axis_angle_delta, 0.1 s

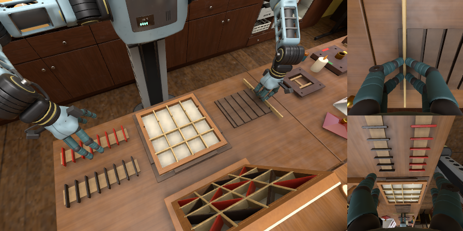R 445 -353 172, 0 30 -95, -100 1 0, 112, tips 19 -66 131, 19 66 131, -19 66 131, -19 -66 131. L 480 365 31, 0 0 -100, -1 -100 0, 0, tips 19 6 130, 19 -9 131, -19 -8 131, -19 7 130. Base. Camera 767 -214 622, -51 22 -83, 42 91 -1

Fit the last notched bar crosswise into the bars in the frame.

right position: 0.0 0.0 0.0
left position: -0.2 -1.0 2.9; rotation: 0.00 0.02 1.00 2.3; thumb: 0.0 -2.5 -1.7; index: 0.0 4.0 -3.2; middle: 0.0 3.8 -2.9; ring: 0.0 -3.6 -3.0
base: 0.0 0.0 0.0
